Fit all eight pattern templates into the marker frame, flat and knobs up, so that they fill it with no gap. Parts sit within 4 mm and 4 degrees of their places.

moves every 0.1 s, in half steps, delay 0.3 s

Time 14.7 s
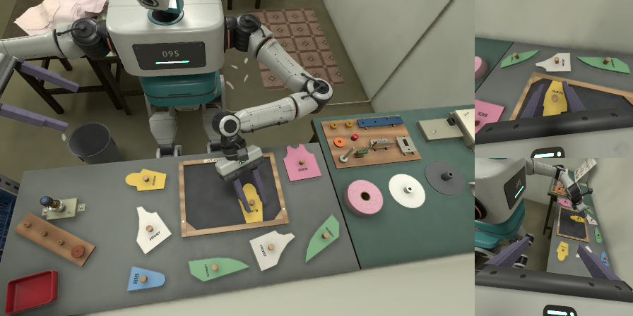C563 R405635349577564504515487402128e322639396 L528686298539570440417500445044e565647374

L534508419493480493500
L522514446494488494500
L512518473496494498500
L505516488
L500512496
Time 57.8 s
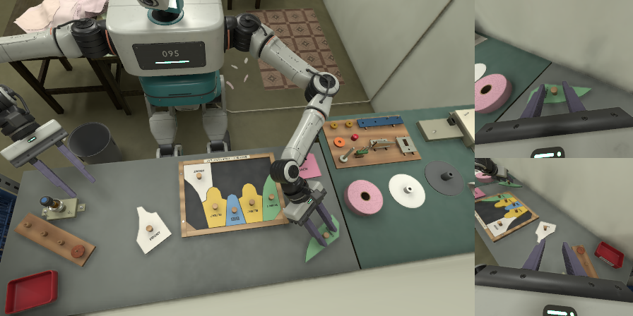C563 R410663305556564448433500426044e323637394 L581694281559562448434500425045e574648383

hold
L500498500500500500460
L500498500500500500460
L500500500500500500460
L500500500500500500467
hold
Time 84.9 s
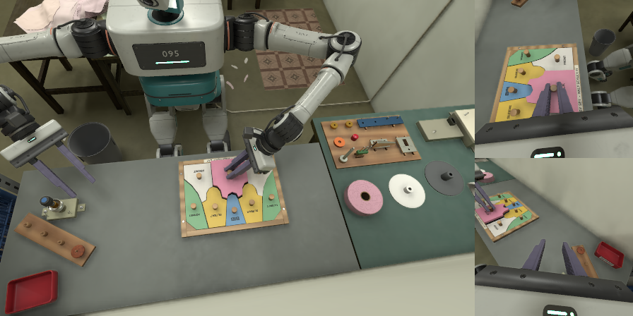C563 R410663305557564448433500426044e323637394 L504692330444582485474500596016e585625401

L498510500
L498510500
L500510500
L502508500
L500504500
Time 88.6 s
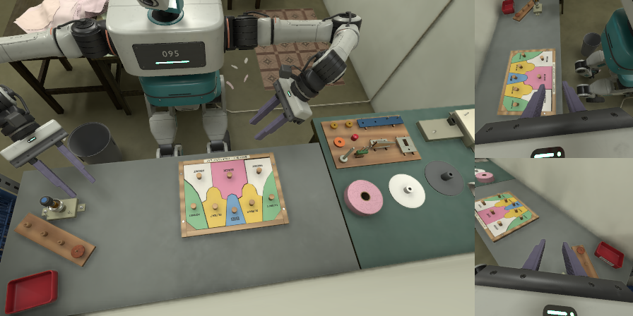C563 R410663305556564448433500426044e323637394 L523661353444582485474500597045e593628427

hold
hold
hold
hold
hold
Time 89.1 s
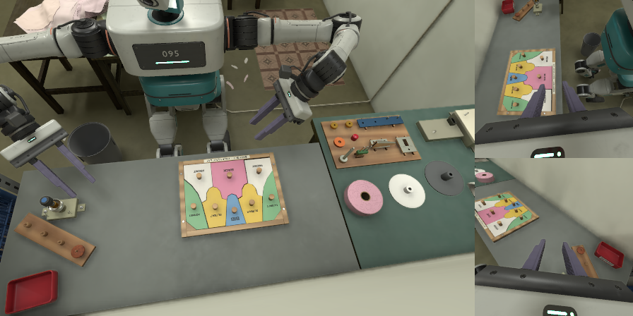C563 R410663305556564448433500426044e323637394 L523661353444582485474500597045e593628427

done
